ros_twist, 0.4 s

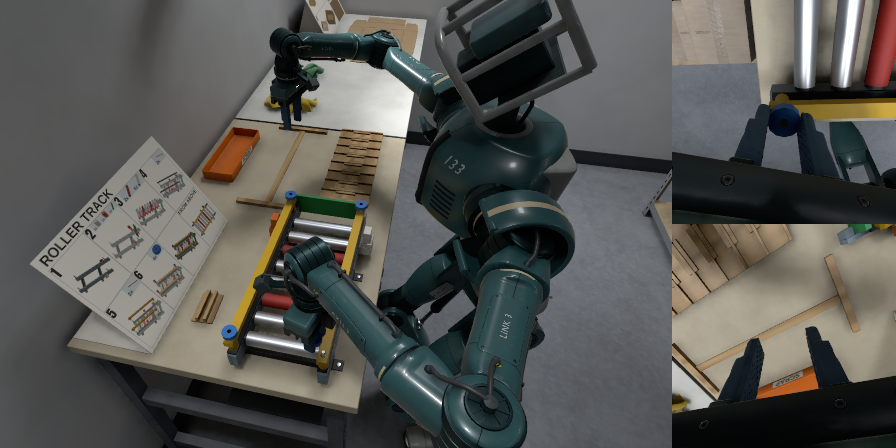R 452 -344 230, 0 0 -100, 47 88 0, 42. L 375 276 155, 0 1 -100, -46 -89 -1, 28. Base. Camera 338 681 843, 0 -71 -70, -100 0 0

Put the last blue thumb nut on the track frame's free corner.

right_twist: {linear: {x: 0.000, y: 0.000, z: 0.000}, angular: {x: 0.00, y: 0.00, z: 0.00}}
right_gripper: {position: 0.042}
left_twist: {linear: {x: -0.003, y: 0.001, z: -0.023}, angular: {x: 0.00, y: 0.01, z: 0.01}}
left_gripper: {position: 0.017}
cmd_vel: {linear: {x: 0.000, y: 0.000}, angular: {z: 0.000}}
